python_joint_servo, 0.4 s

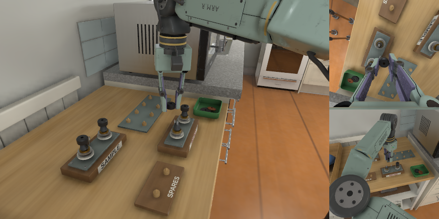R joints -57 116 83 93 64 95 -149, 732 49 117, 1 0 -100, 94 34 1, 23. Torso joints 599. Camera 620 544 369, 22 -85 -48, -97 -26 1
arm.servo_j([-0.989, 2.017, 1.450, 1.628, 1.124, 1.650, -2.605])
arm.gripper.move(0.023)
torso.move(0.599)

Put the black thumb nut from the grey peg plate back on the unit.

arm.servo_j([-1.099, 1.988, 1.415, 1.712, 1.130, 1.657, -2.870])
arm.gripper.move(0.018)
torso.move(0.598)
